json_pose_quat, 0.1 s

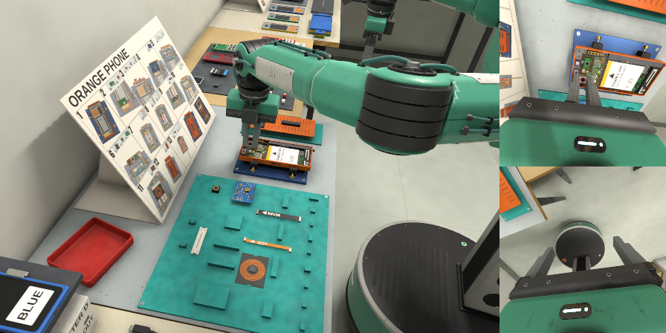R 439 -105 959, 0 0 -100, 0 -100 0, 110. L 645 274 863, 0 0 -100, -99 -15 0, 12. Base. Camera 423 982 1406, 23 -73 -64, -94 -34 6
{"right": {"position": [0.439, -0.105, 0.959], "rotation": [0.001, 1.000, 0.000, -0.001], "gripper": 0.110}, "left": {"position": [0.645, 0.274, 0.863], "rotation": [0.001, -0.759, 0.651, -0.001], "gripper": 0.012}, "base": [0.000, 0.000, 0.000]}

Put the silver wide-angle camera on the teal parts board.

{"left": {"position": [0.657, 0.308, 0.864], "rotation": [0.000, -0.759, 0.651, -0.002], "gripper": 0.000}}
